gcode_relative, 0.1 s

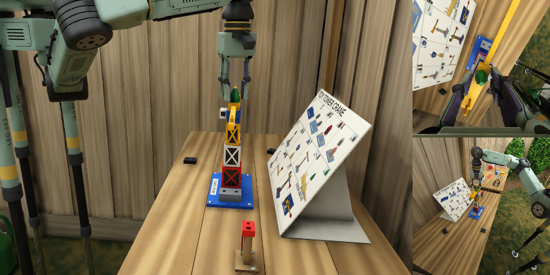R 726 22 1022, 0 0 -100, -83 -56 0, 38. Base. Camera 903 -800 1173, -28 91 -31, 95 30 1

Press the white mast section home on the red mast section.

G91 G1 X0.1 Y0.1 Z4.2
